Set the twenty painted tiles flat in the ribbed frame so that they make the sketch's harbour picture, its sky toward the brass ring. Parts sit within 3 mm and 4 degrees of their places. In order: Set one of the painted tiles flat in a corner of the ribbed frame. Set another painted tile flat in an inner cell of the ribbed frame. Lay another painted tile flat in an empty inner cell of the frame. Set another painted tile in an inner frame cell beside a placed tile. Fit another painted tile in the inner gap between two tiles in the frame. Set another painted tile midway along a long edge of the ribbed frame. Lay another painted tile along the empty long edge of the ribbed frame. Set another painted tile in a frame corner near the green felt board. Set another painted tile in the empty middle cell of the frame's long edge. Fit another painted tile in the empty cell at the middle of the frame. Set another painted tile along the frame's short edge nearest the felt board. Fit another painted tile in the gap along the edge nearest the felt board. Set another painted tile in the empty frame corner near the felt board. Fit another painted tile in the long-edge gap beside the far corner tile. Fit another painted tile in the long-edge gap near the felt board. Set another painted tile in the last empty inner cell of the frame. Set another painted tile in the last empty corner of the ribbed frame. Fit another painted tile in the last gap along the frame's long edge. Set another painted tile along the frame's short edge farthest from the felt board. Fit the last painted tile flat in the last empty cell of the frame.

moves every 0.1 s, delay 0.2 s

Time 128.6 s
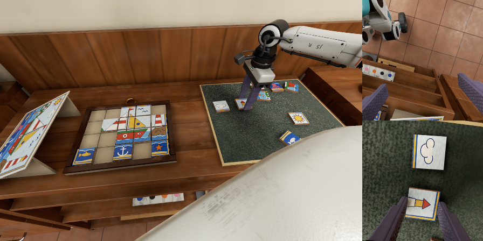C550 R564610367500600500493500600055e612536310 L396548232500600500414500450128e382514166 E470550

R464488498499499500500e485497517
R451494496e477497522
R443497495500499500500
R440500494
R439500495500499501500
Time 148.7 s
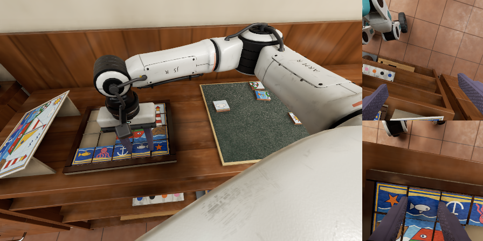C550 R468609313500600500401500487055e540539333 L396547232500600500414500450128e382514166 E470550

hold
hold
hold
R500499500
R501497500
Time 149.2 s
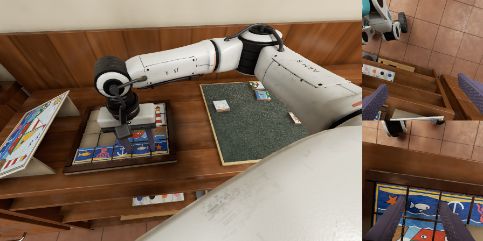C550 R468609313500600500401500488063e540539333 L396547232500600500414500450128e382514166 E470550

R502494501
R509489505
R519486509500502500500
R533486516501504500500
R544489523501505500500
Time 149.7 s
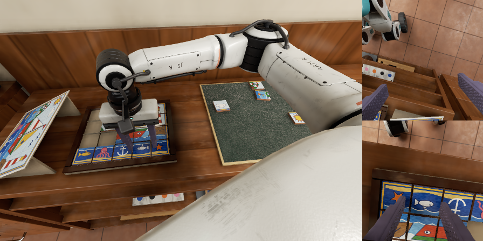C550 R471605315500600500401500488063e542537334 L396547232500600500414500450128e382514166 E470550

R551494527501505499500
R555498528501506499500
R556500528501506499500
R556500528501506499500e556496485
R556500528501506499500
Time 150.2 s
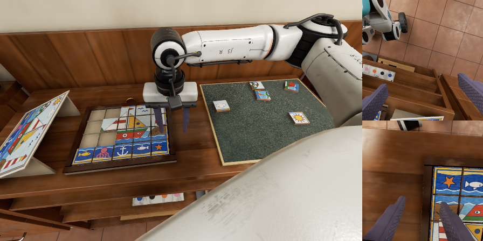C550 R493601327500600502400500497063e568535334 L396547232500600500414500450128e382514166 E470550

R556500529501506499500
R556501529501506499500
R556500529501506499500
R556500528502506498500
R556500529502506498500
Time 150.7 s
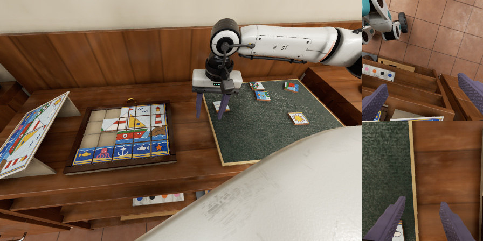C550 R527602344501600504400500510063e597535323 L396548232500600500414500450128e382514166 E470550

R555500529501506499500
R555500529501506500500
R556500528502506499500
R556500528502506499500
R556500529502506499500
